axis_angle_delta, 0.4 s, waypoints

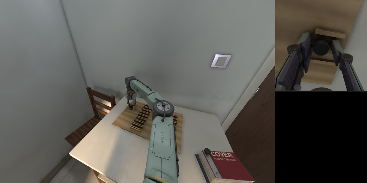R 864 198 26, 1 0 -100, 6 100 0, 36. Base. Camera 244 18 552, 85 17 -50, 20 -98 0

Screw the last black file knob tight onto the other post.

position: 0.0 0.0 -0.2; rotation: 0.10 0.34 -0.94 0.8; gripper: 0.0
